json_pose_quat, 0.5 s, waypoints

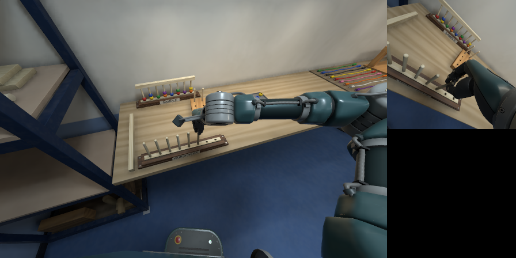R 471 -2 1013, 1 -1 -100, 94 34 0, 1, tips 15 38 124, 24 53 126, 6 55 125, -10 41 59, -22 40 53. Base. Camera 131 1 1419, 65 4 -76, 5 -100 0
{"arm": {"position": [0.471, -0.002, 1.013], "rotation": [0.006, 0.574, 0.819, -0.002], "gripper": 0.001, "thumb": [0.015, 0.038, 0.124], "index": [0.024, 0.053, 0.126], "middle": [0.006, 0.055, 0.125], "ring": [-0.010, 0.041, 0.059], "little": [-0.022, 0.040, 0.053]}, "base": [0.000, 0.000, 0.000]}

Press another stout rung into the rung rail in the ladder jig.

{"arm": {"position": [0.472, -0.002, 0.984], "rotation": [0.045, 0.574, 0.816, 0.050], "gripper": 0.000, "thumb": [0.014, 0.042, 0.122], "index": [0.023, 0.050, 0.125], "middle": [0.006, 0.053, 0.124], "ring": [-0.010, 0.042, 0.060]}}
